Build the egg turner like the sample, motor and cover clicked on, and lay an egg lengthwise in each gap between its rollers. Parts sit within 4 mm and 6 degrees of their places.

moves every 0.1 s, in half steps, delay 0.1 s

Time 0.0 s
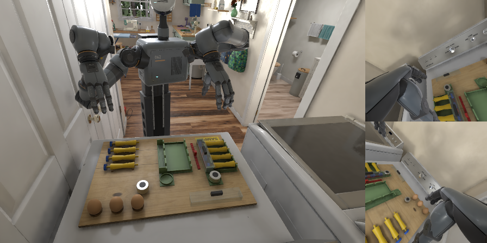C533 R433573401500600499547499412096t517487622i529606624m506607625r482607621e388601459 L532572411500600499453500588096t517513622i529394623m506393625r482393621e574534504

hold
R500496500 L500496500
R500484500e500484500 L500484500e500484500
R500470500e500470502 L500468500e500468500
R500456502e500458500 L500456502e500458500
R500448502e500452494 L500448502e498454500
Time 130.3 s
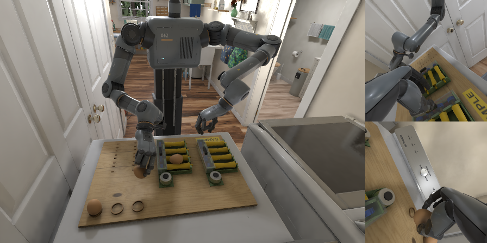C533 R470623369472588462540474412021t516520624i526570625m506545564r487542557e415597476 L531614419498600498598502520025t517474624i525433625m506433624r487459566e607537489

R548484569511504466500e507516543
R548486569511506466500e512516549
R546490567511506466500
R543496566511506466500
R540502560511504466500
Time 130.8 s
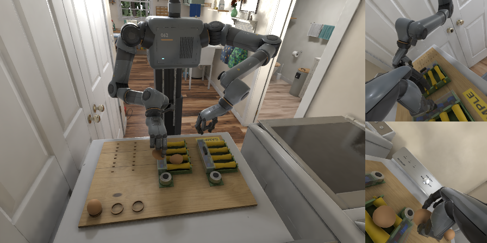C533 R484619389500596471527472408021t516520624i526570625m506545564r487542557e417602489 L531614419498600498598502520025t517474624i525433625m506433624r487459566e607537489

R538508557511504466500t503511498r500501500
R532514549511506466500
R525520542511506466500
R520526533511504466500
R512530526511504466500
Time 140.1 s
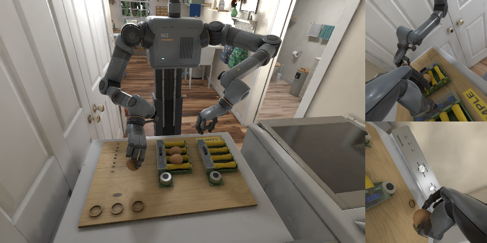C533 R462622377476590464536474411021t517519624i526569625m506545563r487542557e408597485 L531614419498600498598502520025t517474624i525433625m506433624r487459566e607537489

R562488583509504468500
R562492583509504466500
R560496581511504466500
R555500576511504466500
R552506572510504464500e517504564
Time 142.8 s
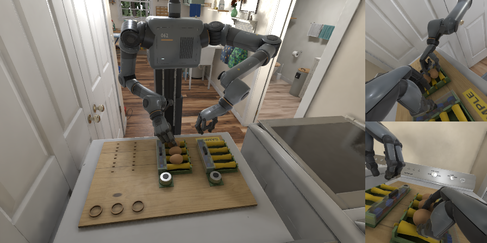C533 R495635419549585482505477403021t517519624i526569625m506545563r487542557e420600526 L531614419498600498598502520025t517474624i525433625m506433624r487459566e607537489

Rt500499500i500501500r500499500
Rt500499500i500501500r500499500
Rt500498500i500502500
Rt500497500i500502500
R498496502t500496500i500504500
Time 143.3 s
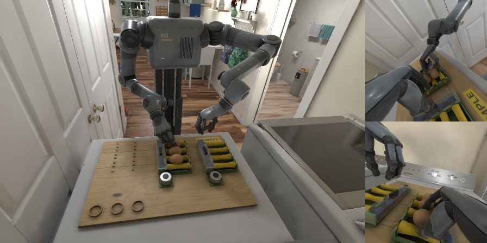C533 R495635419549585482505477403024t517517624i526571625m506545563r487542557e420600526 L531614419498600498598502520025t517474624i525433625m506433624r487459566e607537489

R495474505t500498500i500505500
R487448508t501500500i500505500m500500502r500500502
R477430508t500502500i500502500m500500506r500499505
R466424506m500498507r500499505
R458424501m500499507r500499506
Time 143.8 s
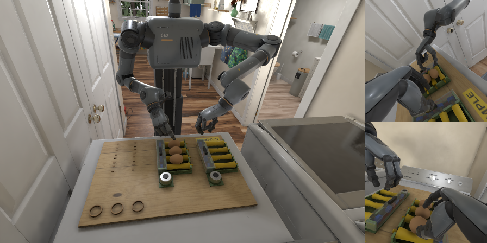C533 R491623421549585482505477403028t517516624i526577626m506544567r487541560e416599527 L531614419498600498598502520025t517474624i525433625m506433624r487459566e607537489

R453428500i500499500m500500506r500499505
R459442497r500500504
R467458497
R481478497m500500501r500500501e478492491
Rm500500501r500500501
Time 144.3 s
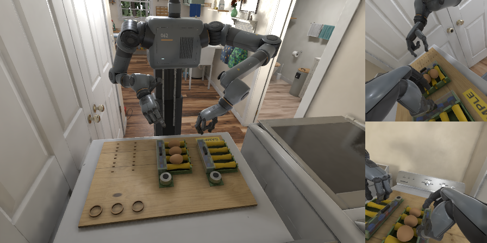C533 R481608421549585482505477403027t517516624i526576626m506544574r487540566e406595525 L531614419498600498598502520025t517474624i525433625m506433624r487459566e607537489

R502500500
hold
hold
hold
hold
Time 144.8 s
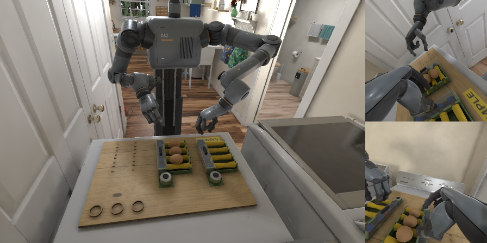C533 R481608420549585482505477403027t517516624i526576626m506544575r487540567e405595524 L531614419498600498598502520025t517474624i525433625m506433624r487459566e607537489

hold
hold
hold
hold
hold
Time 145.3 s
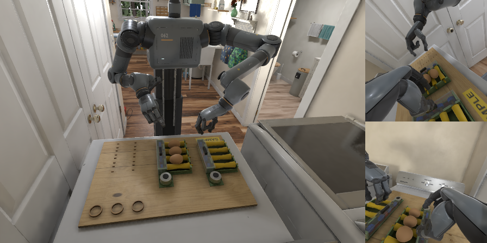C533 R481608420549585482505477403027t517516624i526576626m506544575r487540567e405595524 L531614419498600498598502520025t517474624i525433625m506433624r487459566e607537489

done
